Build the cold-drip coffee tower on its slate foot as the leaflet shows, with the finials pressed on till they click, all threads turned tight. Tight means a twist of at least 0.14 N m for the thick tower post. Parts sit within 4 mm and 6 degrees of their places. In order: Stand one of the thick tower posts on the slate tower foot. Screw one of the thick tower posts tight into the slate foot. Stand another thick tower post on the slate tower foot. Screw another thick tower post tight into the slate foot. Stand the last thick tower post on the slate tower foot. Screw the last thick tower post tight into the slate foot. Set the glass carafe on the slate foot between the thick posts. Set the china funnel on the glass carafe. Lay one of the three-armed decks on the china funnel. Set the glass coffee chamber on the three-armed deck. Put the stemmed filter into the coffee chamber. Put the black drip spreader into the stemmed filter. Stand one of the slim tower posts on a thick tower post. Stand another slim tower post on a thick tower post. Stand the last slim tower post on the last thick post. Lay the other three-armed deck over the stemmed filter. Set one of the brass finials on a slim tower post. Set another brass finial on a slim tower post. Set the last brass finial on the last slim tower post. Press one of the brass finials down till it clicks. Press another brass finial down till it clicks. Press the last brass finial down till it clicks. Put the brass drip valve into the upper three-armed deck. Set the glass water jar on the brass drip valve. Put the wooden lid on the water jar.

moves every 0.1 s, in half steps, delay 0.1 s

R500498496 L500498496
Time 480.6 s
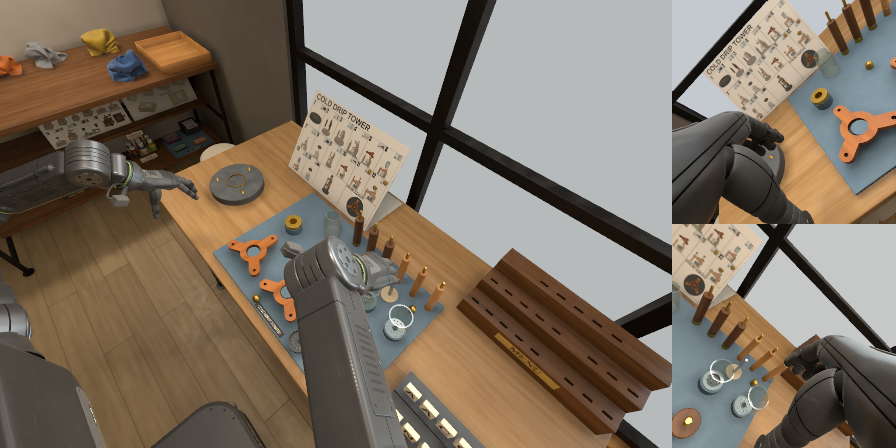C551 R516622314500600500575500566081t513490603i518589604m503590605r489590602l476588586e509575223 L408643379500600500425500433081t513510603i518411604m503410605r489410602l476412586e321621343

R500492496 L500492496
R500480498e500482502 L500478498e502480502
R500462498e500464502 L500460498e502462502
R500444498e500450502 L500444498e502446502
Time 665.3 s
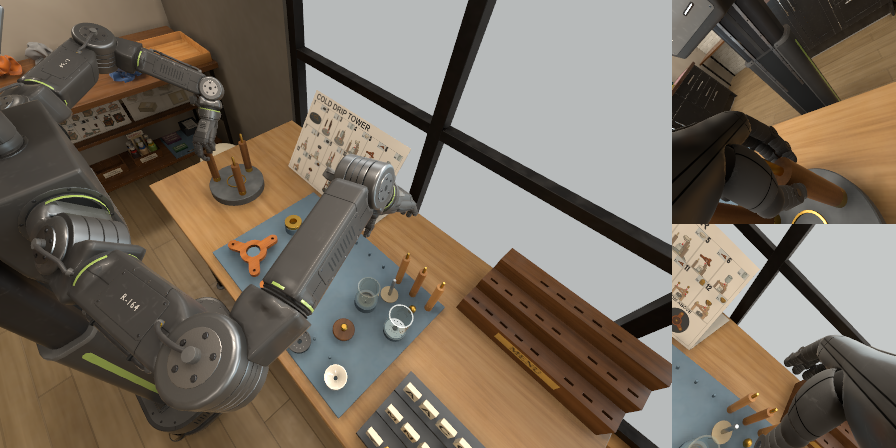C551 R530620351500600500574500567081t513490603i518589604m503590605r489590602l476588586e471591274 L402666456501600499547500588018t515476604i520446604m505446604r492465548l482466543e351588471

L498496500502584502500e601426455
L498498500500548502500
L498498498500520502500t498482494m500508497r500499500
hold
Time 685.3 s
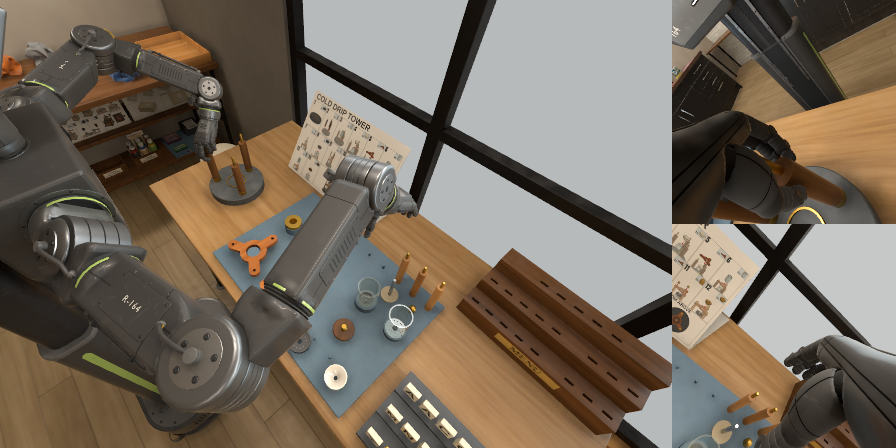C551 R530620350500600500574500567081t513490603i518589604m503590605r489590602l476588586e471591274 L402667456500600500519500598022t513478604i520443605m505443605r491465547l481465542e341595473

L496500500500404500500t500501500i500498500
L496500500500380500500i500499500e398514495
L496498500500368498500i500501500
L494498500500366498500t500502500i500500501r500500501l500501502
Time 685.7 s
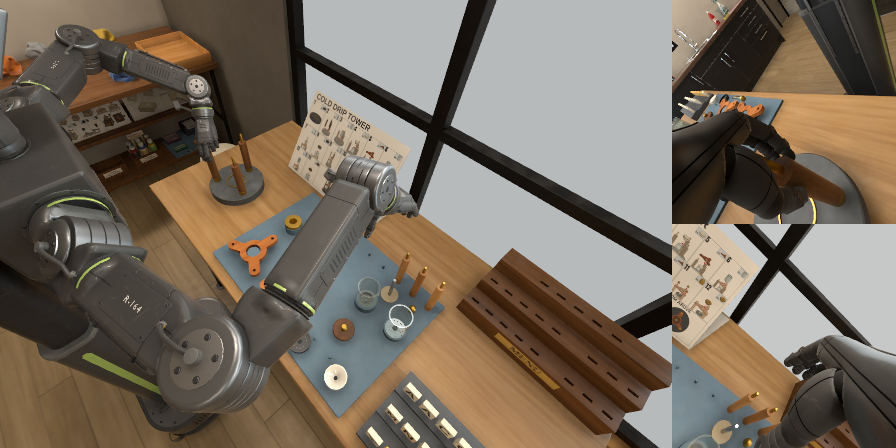C551 R530619350500600500574500567081t513490603i518589604m503590605r489590602l476588586e471590274 L402667456499600501463499593026t513479604i520441605m505441605r491465547l481465542e325596472

L494500498500368498500m500499500l500501503e404512477
L498498496498372498500i500499500r500501505e418518477
L500498494498378496500e438528481
L500496494500380496500l501500501
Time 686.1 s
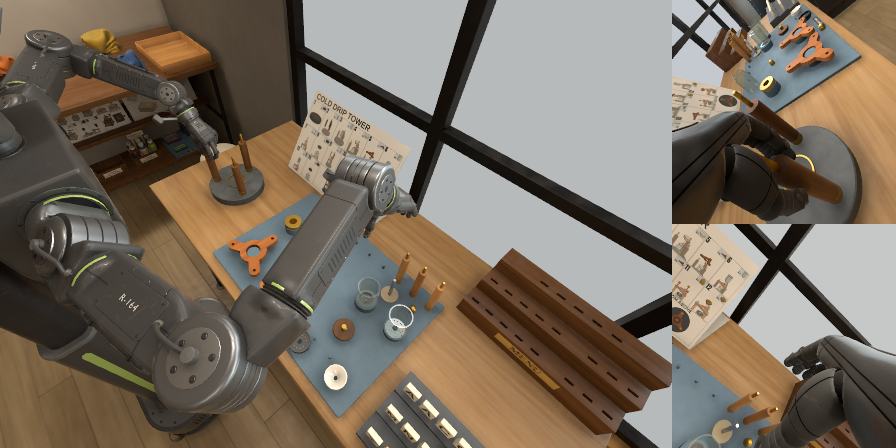C551 R530620350500600500574500567081t513490603i518589604m503590605r489590602l476588586e471591275 L401667456498600500408498539028t513481604i520441605m505440606r491465550l481466545e311598468

L500496496502380498500r500500502l501501502
L500496498502378498500r500500502l501501502
L502496500502372496500
L502496500504370496500l500500501
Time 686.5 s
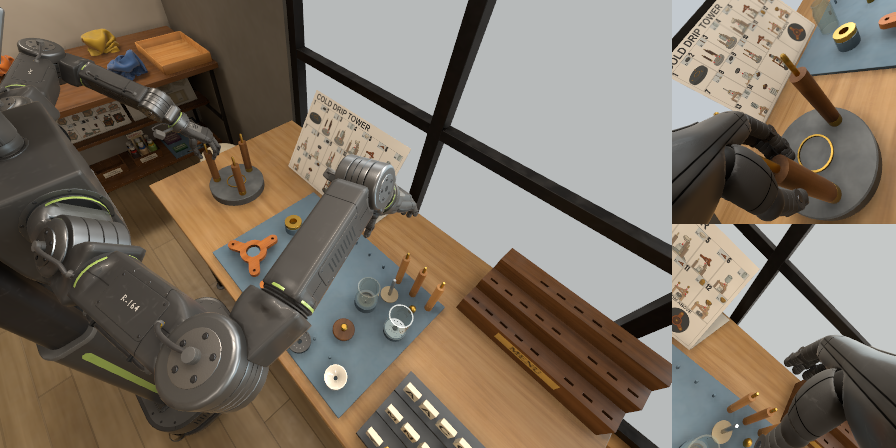C551 R530620350500600500574500567081t513490603i518589604m503590605r489590602l476588586e471591275 L401667455497600499405497468029t513481604i520440605m505439606r491466553l482467547e311602468

L502496500504386496500l500500501
Re500500500 L504496496502406498500r500500501l500500501e604478523
L502498496502422500500t499501500l500500501e626414516
L500500498502422502500r500500501l500500501e656364500
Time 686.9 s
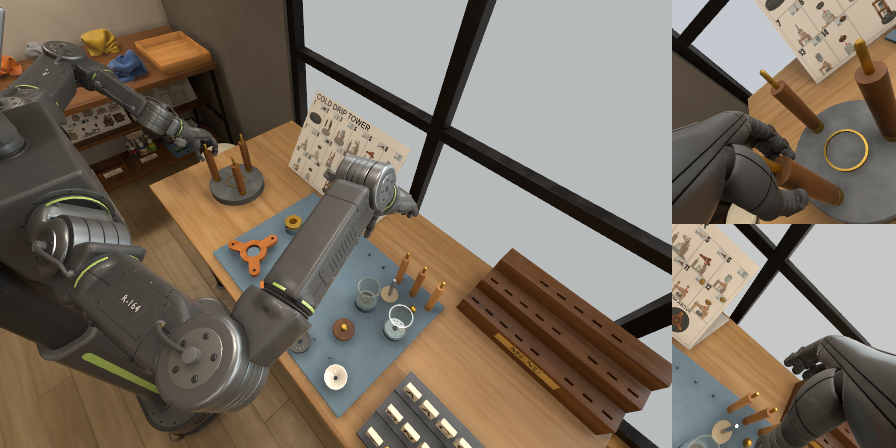C551 R530620350500600500574500567081t513490603i518589604m503590605r489590602l476588586e471591275 L402667454501600497449498414029t513481604i520440605m505439606r491466554l482467548e327599472

L496498504504402504500l500500501e686342471
L494494508504390504500e675366452
L496492508504402504500m500502499e635408450
L496494504504432504500e585452463
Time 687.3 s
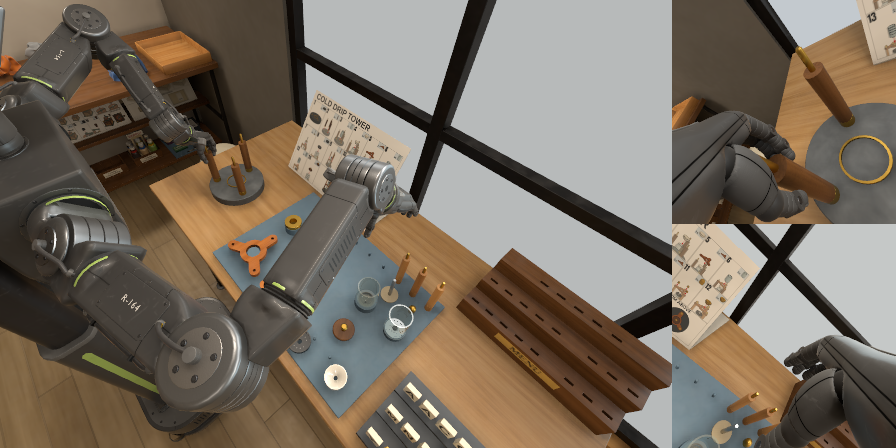C551 R530620350500600500574500567081t513490603i518589604m503590605r489590602l476588586e471591274 L402667455501600498498498400029t512482604i520440605m505439606r491466555l482467549e355576467

L496496502502464504500r500500501l501500501
hold
hold
hold
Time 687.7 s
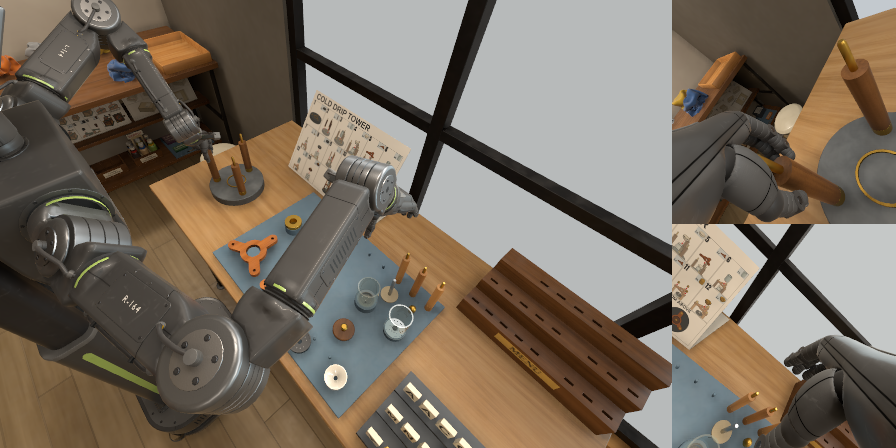C551 R530620350500600500574500567081t513490603i518589604m503590605r489590602l476588586e471591274 L402667455500600499521499402029t512482604i520440605m505440605r491466556l482467550e360574465

hold
Lt500496500i500504500m500503500e506494496
L498500500500502500500t500495500i500505500m500504500e508488492
L498500500500506500500t500495500m500504500e510484490
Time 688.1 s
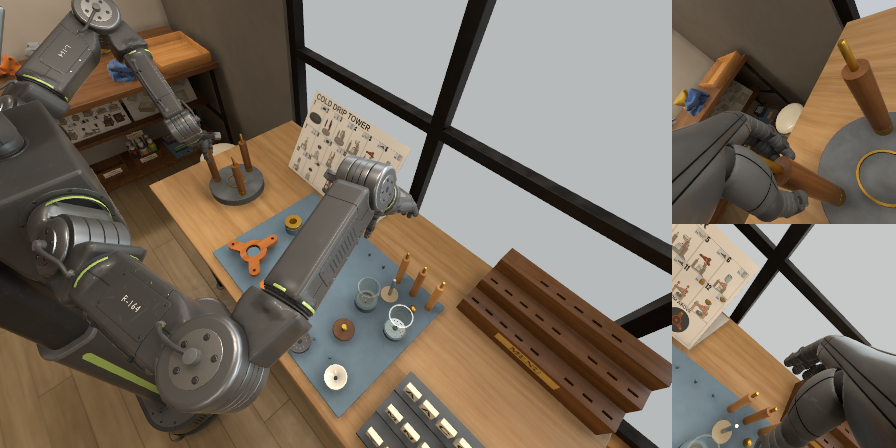C551 R530620350500600500574500567081t513490603i518589604m503590605r489590602l476588586e471591274 L402667455500600500520500402026t513480604i520442605m505441605r491466556l482467550e361573464

L498498500500514500500t500498500i499501500m500499500e506482490
L496498500500530500500t500495499i499503499m500502499r500500499
L496498500500548498500t501487496i499507498m500506498r500500497l500500498
L496500500500578498500t501484494i499509497m500508497e426516527
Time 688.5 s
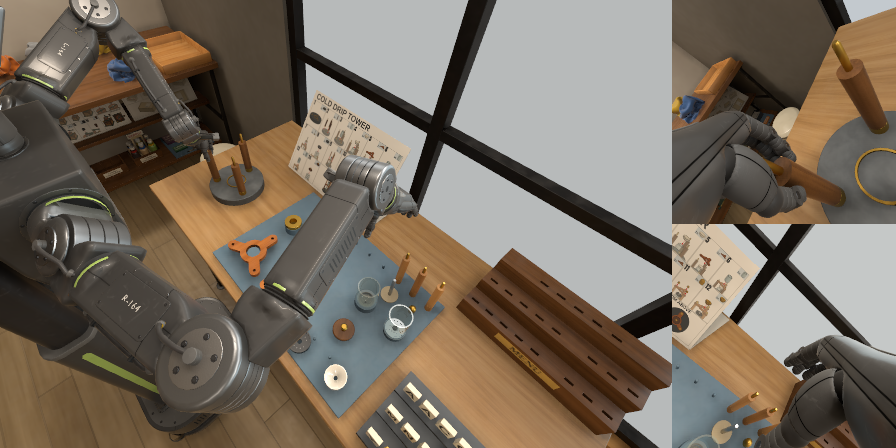C551 R530620350500600500574500567081t513490603i518589604m503590605r489590602l476588586e471591274 L402667456500600500509500400022t513477604i520443605m505442605r491466555l482467550e360570463

L496500500500604498500t500487496i499507498m500506498l501500498e381544542
L494500500500622500500t500486495i499507498m500507497r500500498l501500498e337568546
L494500500500628498500t501484495i499508498m500508497r500500498e318584531
L494500500500630498500t501482494r500500498l500500498e316590511
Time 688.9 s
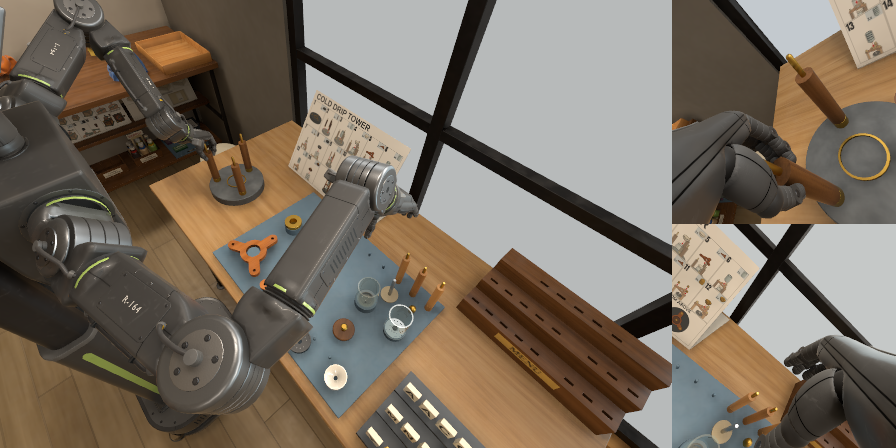C551 R530620350500600500574500567081t513490603i518589604m503590605r489590602l476588586e471591274 L402667455499600499450499414019t513476604i520445605m505444604r492466552l483467547e336579470

L496498502500628498500r500500498l500500498e336584494
L496500502500624498500t500483494r500500498e378564486
L496500502498618496500e428538485
L496500502498610496500m500509497r500499498l500499498e466516490
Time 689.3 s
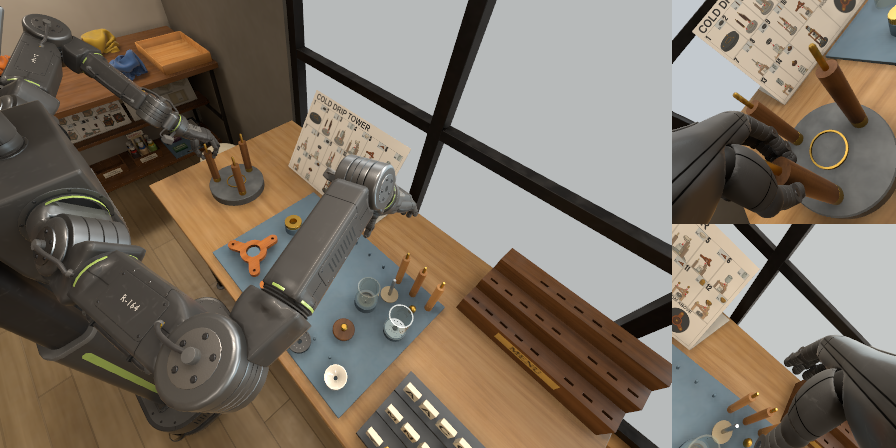C551 R530619350500600500574500567081t513490603i518589604m503590605r489590602l476588586e471591274 L401667455497600500404497472018t513475604i520445605m505443604r492466550l482467545e314591469

L498498504498602496500e490516498
L500498506498598496500e508526506
L500500504498606496500e522538512
L500500502498618496500t500484495i498509497r500499499l500499499
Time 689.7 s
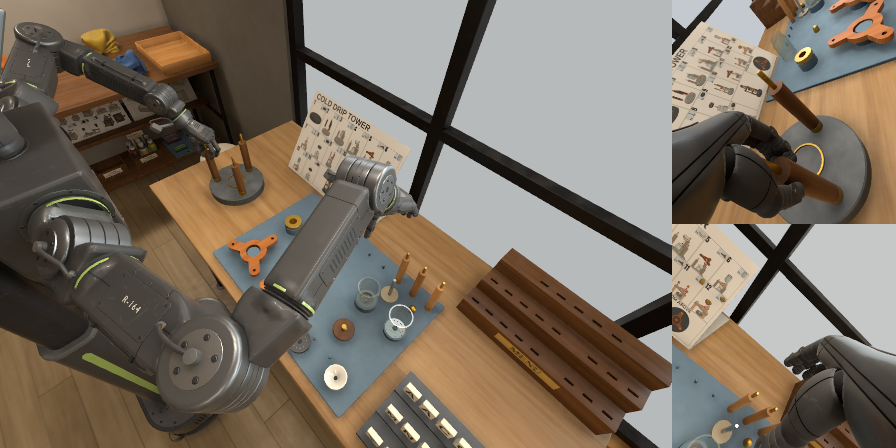C551 R530619350500600500574500567081t513490603i518589604m503590605r489590602l476588586e471591274 L401667456498600501409498541018t514475604i521444605m506443604r492465548l482466543e313594469

L502498502496628498500
L502498500496630498500
L502498500496630498500e604504517
Re500496500 L502498498496628498500e612494510
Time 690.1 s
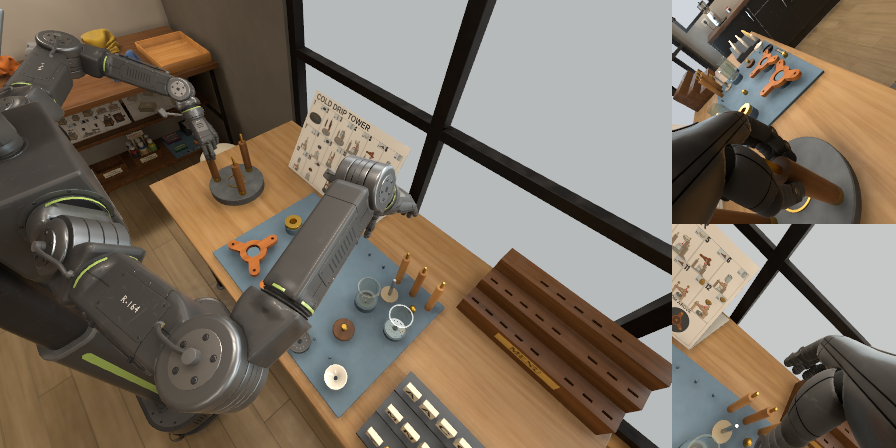C551 R530620350500600500574500567081t513490603i518589604m503590605r489590602l476588586e471591275 L401667456500600501454499589019t514475604i520444605m505443604r492464547l482465543e326598472

L502498498498618500500e608484504
L502498498498602502500e598478499
L500498498500566502500
L500498498500534502500
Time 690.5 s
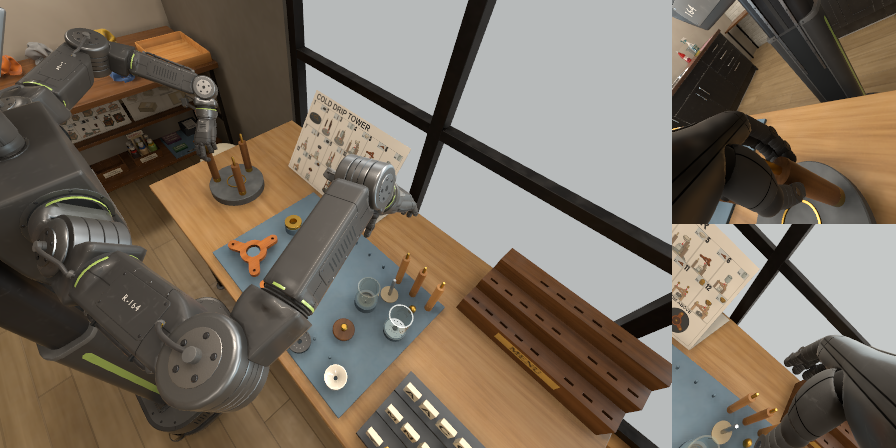C551 R530620350500600500574500567081t513490603i518589604m503590605r489590602l476588586e471591274 L402667456500600500520500598019t514475604i520445605m505443604r492464547l482465543e342595473

hold
Lt498484494
hold
Lt498490497i499505499m500505499
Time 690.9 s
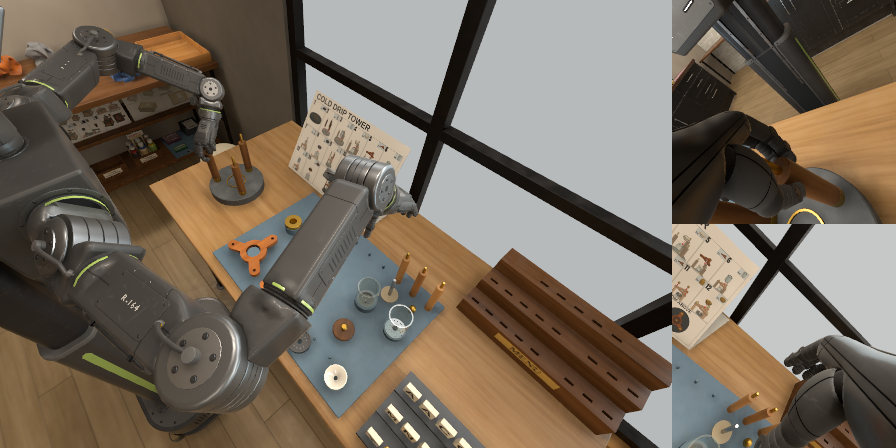C551 R530620350500600500574500567081t513490603i518589604m503590605r489590602l476588586e471591274 L402667456500600500529500596019t514475604i520445605m505443604r492464547l482465543e344595473

L500498498500496500500t500497499i500502499m500502499
L500498498500490500500t501500500i500499500m500499500
L500498498500476500500t500501500i500499500m500499500
L498498498500460500500t500501500i500498500m500498500
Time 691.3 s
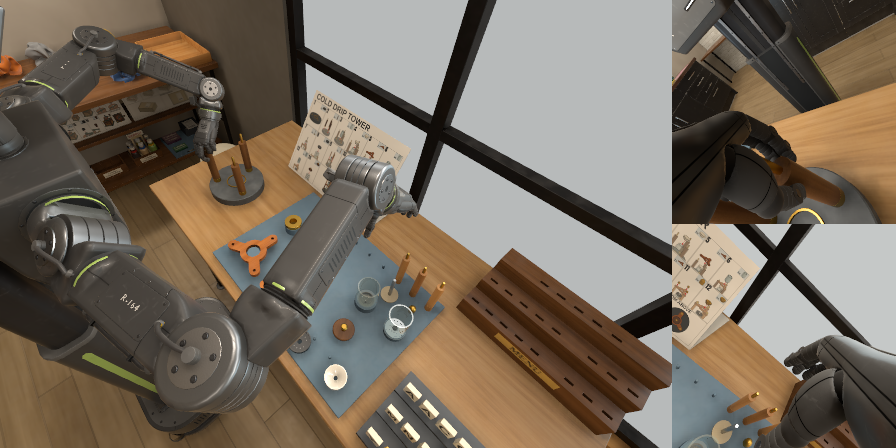C551 R530620350500600500574500567081t513490603i518589604m503590605r489590602l476588586e471591274 L402667456500600500526500597022t514477604i521443605m505442605r492464547l482465543e343595473

L498500498500430500500t500502500m500498500e444496501
L496500500500404498500i500499500m500499500
L494500500500386498500t500501500m500501500e402512495
L494498500500378498500
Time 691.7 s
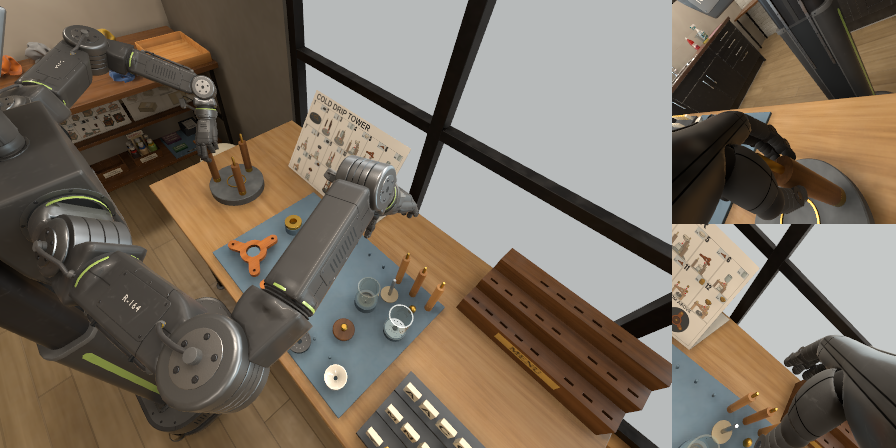C551 R530620350500600500574500567081t513490603i518589604m503590605r489590602l476588586e471591274 L402667456499600501482499598025t514479604i521442605m505440605r492464547l482465543e331595473

L496498498498376498500t500501500r500500501l500500501
L496498498498376498500t499502500m500499500l500501502e410508479
L498498498500378498500e422514479
L498498496500380498500r500500501l500500502e432524481
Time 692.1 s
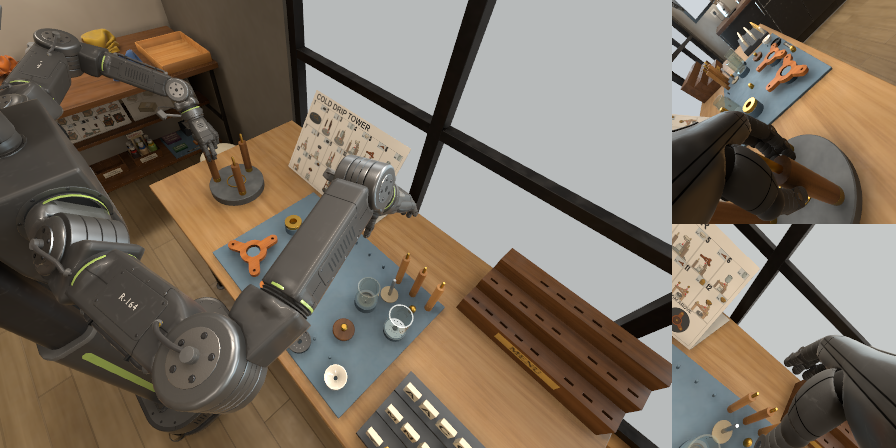C551 R530620350500600500574500567081t513490603i518589604m503590605r489590602l476588586e471590274 L401667456499600500420499560026t514480604i521441605m505441605r492464548l482466544e314597469

Re502498504 L498496496500382498500i499500500r500500501l500500501e450530483
L498496496500382498500r500500502l500500501
L500496498502380498500l501501502
L502496500502378496500l501500501
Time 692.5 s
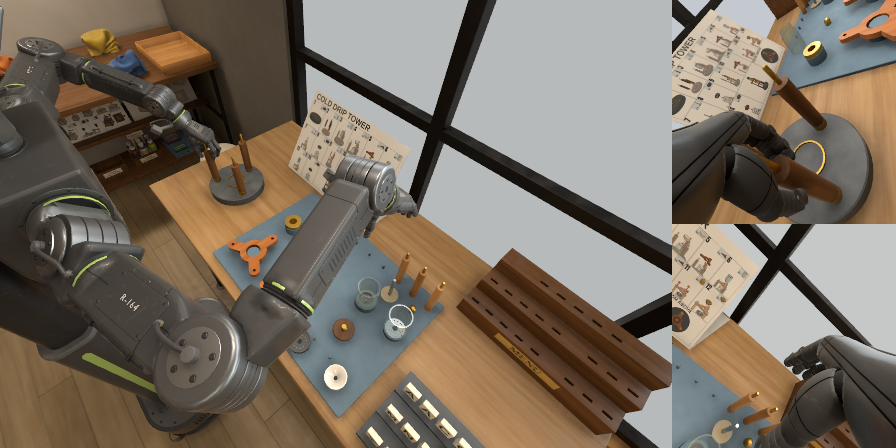C551 R530620350500600500574500567081t513490603i518589604m503590605r489590602l476588586e471590274 L401667455497600499401497485028t513481604i520441605m506439605r492464550l482466546e308601467

L502496500504376496500r500501501l501500501
L502496500504376496500m500501500e592506527
L502498498502388498500e614478530
L504498496502402500500r500501501e644412522
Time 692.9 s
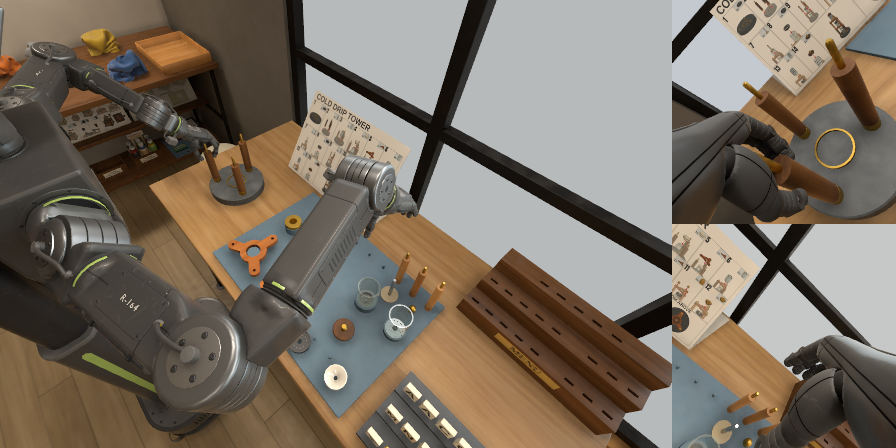C551 R530619350500600500574500567081t513490603i518589604m503590605r489590602l476588586e471590274 L402667455500600498436499423028t513481604i520441605m506440605r492465551l482466547e321602471

L500500498502412502500e660372504
L496496504504412504500e668356480
L494494508506412504500e653378462
L494492506506434504500e610420464
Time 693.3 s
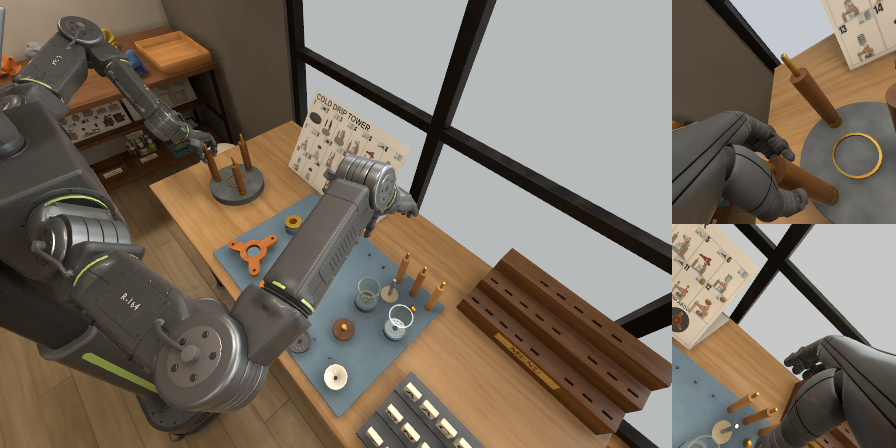C551 R530620350500600500574500567081t513490603i518589604m503590605r489590602l476588586e471590274 L402668455501600497477498403028t513481604i520441605m506439605r492466552l482466547e347582470

L496494504504462504500m500502500e562462477
hold
hold
hold
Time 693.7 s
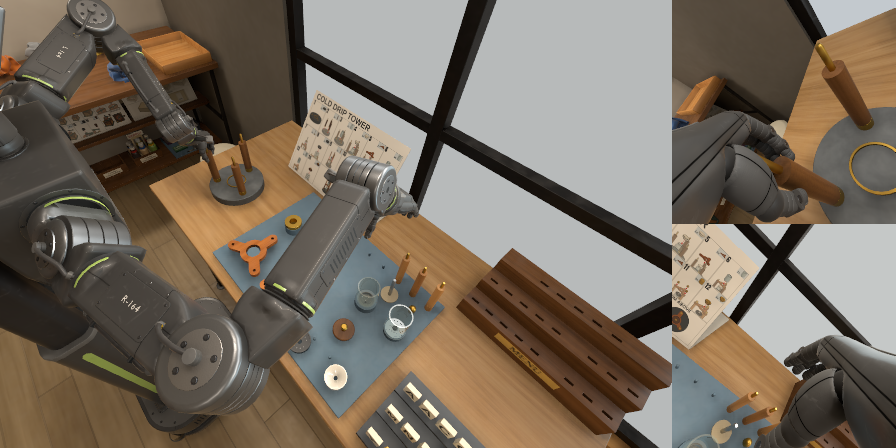C551 R530620350500600500574500567081t513490603i518589604m503590605r489590602l476588586e471590274 L402667455500600500501500400027t513481604i520441605m506441605r492466552l482466547e354577467

Li500501500m500501500r500500504l500501503
Lt500496500i500504500m500505500
hold
L496500500i500504500m499500500l500500501
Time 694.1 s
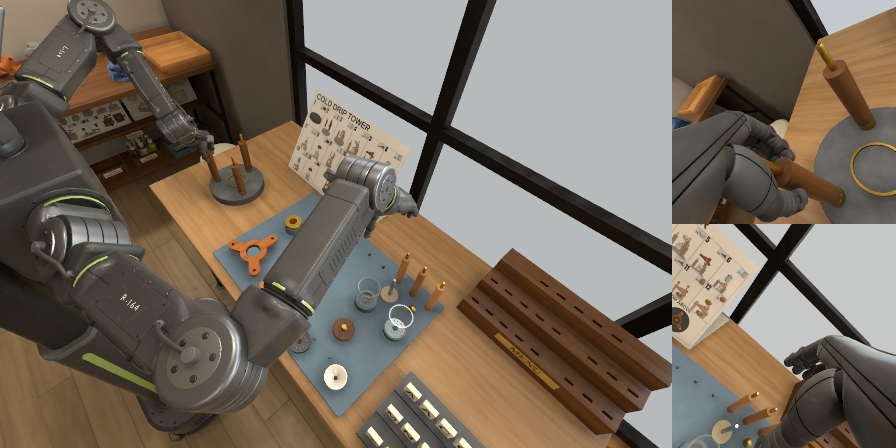C551 R530620350500600500574500567081t513490603i518589604m503590605r489590602l476588586e471590274 L402667455500600500500500400024t513479604i520443605m506443605r492466555l482467549e354577467

Lt499497500i500499500
Lt500494498i500503499m500505498r500500499
Lt501485496i499508498m500509497r500500497l500500498
Lt501486496m500509497l501500498
L498498500500502500500t501484496i499509498m500509497
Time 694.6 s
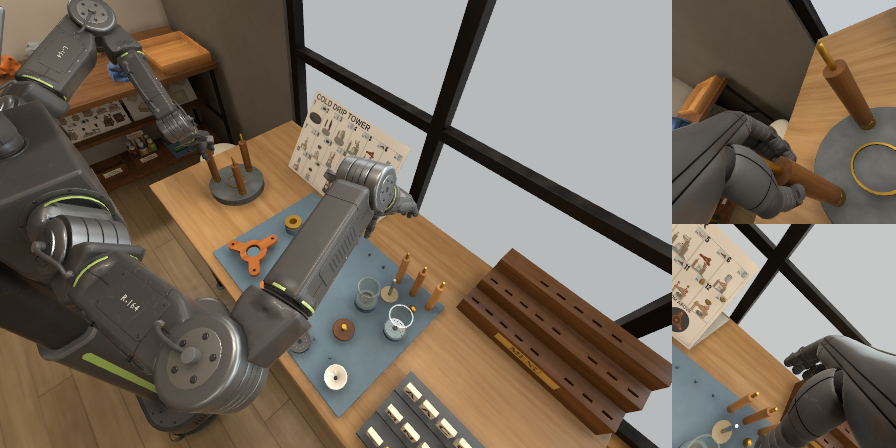C551 R530620350500600500574500567081t513490603i518589604m503590605r489590602l476588586e471590274 L402667456500600500500500400019t513476604i520445605m505444605r492466553l482467548e354577467

L498500500500518500500t501484495r500500498l501500498
L496500500500540498500r500500498
L496500500500574498500r500500498l500500498
L496500500498602500500r500500498l500500498e394512515
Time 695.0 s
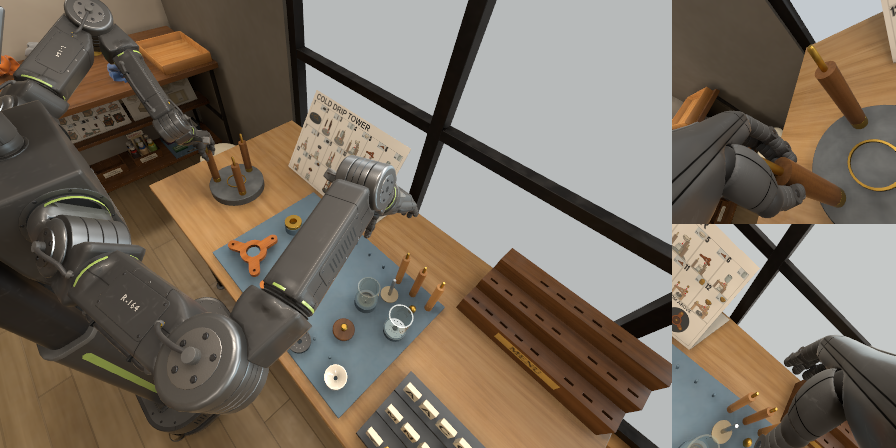C551 R530620350500600500574500567081t513490603i518589604m503590605r489590602l476588586e471590274 L402667456500600500480500402019t513476604i520445605m505444605r492466551l483467546e349576468

L496500500498622500500t502482494i498509497m499510496r499500498e354540516
L496500500500630498500t502479492i498511496m499511495r499500498l500500498e330558510
L494500500500630498500t503477491i498512496m499512495r500500498l500499498e344564496
L494500500500628498500r500499498
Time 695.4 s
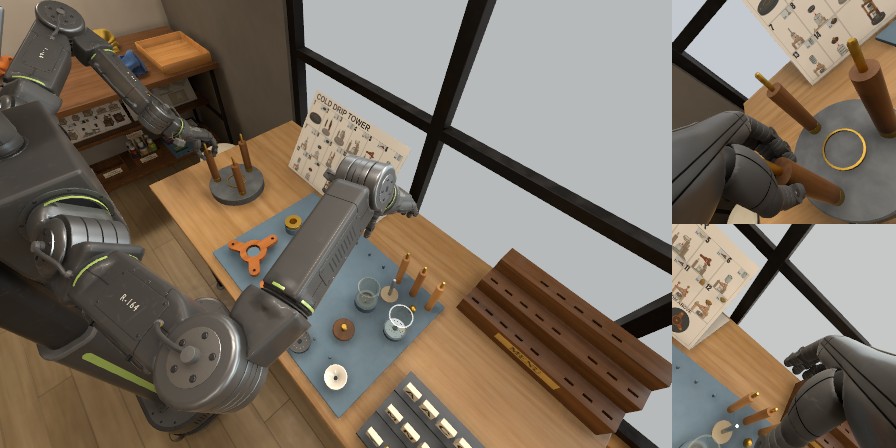C551 R530620350500600500574500567081t513490603i518589604m503590605r489590602l476588586e471590274 L401667456498600500413498451018t514475604i520444605m504445605r492466549l482467544e324584470

L496500500500618498500
L498500500498604496500t501479492l500499499
L498500502498594496500e484512498
L498500502498590496500e500522504
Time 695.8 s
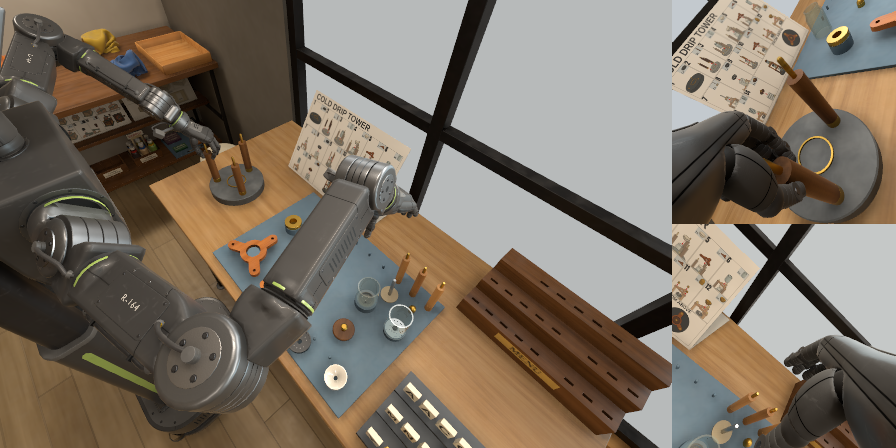C551 R530620350500600500574500567081t513490603i518589604m503590605r489590602l476588586e471590274 L401667456498600500401498512018t514475604i520444605m504445605r492465548l482465543e314588468

L500500502498590498500r500499499l500499500e504540508
L500500502498592498500e518552512
Re502506502 L500500500496590498500t499478492
L498498500496584498500
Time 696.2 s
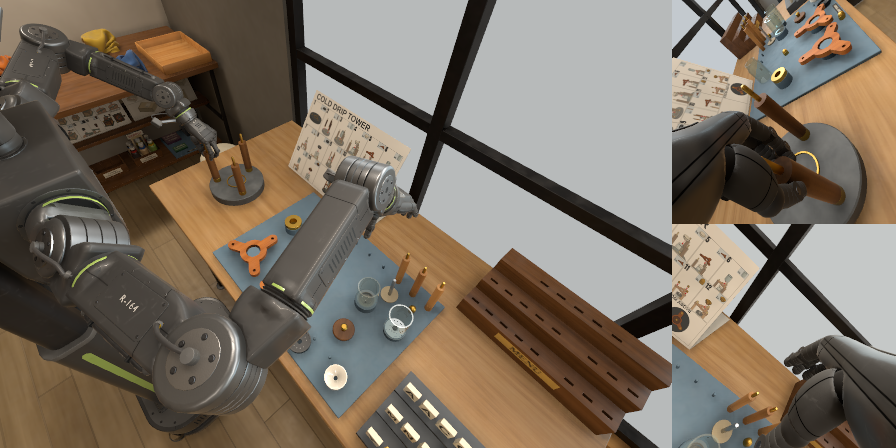C551 R530620350500600500574500567081t513490603i518589604m503590605r489590602l476588586e471590274 L402667456500600501421499562018t515475604i520444605m504445605r492465547l482465543e316595470

L500498498496574498500
L500498498498564500500
L500500498498556500500
L500500498500554500500
